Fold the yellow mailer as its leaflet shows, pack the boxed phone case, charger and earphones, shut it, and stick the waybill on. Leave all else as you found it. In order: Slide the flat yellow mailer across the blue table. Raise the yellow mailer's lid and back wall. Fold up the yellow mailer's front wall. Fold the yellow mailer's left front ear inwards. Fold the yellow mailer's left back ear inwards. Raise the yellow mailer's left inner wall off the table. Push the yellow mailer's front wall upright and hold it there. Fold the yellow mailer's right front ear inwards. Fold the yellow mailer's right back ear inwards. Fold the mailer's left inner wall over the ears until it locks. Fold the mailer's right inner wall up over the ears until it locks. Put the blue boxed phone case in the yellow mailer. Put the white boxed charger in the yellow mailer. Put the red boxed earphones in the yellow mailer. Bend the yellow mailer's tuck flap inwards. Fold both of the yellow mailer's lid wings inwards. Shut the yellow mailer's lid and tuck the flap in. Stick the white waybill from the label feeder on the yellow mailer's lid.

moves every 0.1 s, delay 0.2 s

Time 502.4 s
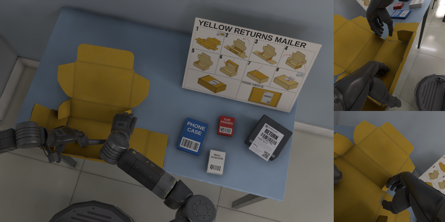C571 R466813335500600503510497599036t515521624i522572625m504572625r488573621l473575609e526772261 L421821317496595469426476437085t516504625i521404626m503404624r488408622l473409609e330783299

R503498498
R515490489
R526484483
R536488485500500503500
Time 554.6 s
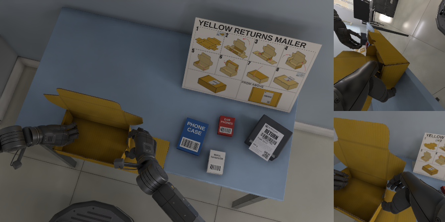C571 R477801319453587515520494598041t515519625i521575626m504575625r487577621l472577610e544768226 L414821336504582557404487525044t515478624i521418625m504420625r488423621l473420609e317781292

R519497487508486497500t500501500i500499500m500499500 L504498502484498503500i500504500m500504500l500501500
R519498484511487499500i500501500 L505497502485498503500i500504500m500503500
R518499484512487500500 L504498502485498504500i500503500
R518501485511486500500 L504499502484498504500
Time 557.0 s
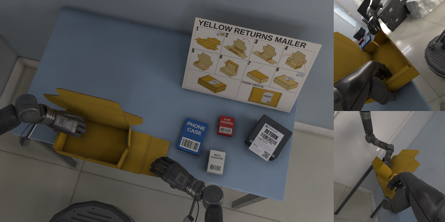C571 R499827299446577534435436541036t515521625i521572625m504573625r487573621l472576610e537781204 L419824336494599511404491525045t515484624i521425625m504422625r488422621l473420609e332779303

R492461503498491496500 Li501488501
R487457504498488496500 Li501487501
R480457506498486496500t500501499
R473460507498486495500 Li501486501
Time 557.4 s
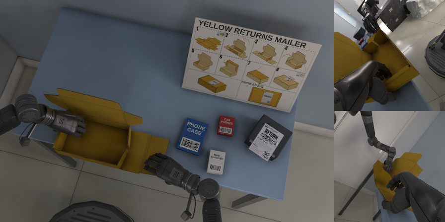C571 R494817300446580527430439537037t515520625i521572625m504573625r487573621l472576610e541776207 L419824336494599511404491525046t515484624i521425625m504422625r488422621l473420609e332779303

R466464508498489495500
R462469510498492496500t500503499 Li500485501
R456475511499495496500t500504500e496502530
R452482512499498496500e494503530 Li500485501
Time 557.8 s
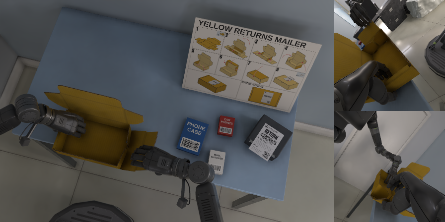C571 R484801302448584515420446524038t515519624i521572625m504573625r487573621l472576610e543773218 L418824336494599511404491525046t515484624i521424625m504422625r488422621l473420609e332779303

R450492513499500496500 Li500484501
R452502513499501496500
R463510510499501496500 Li501484501
R477513506499500496500
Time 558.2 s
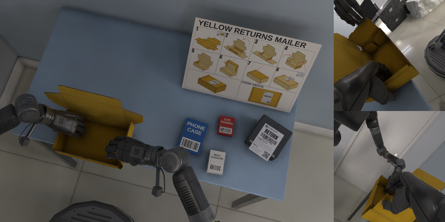C571 R464793307453588511415452522036t515522624i521572625m504573625r487573621l472576610e540774231 L418823336494599511404491525046t515484624i521424625m504422625r488422621l473420609e332779303

R490510503
Rt500503500
R500501501 Li500483500
hold
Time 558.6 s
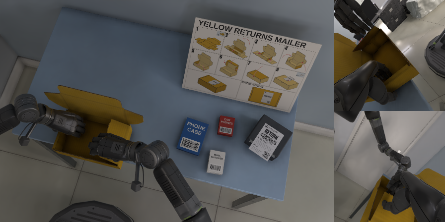C571 R454798310458590510413457522037t515520624i521572625m504573625r487573621l472576610e536778239 L418823336494599511404492525046t515484624i521424626m504422625r488422621l473420609e332779303

R500499501t500499500i500503500m500503500r500503500l500502500
R501495501500500501500t500493499i500508500m500508500r500508500l500507500
R505491500501500502500t500492499
R516492497501500503500t500493499 Li501482500
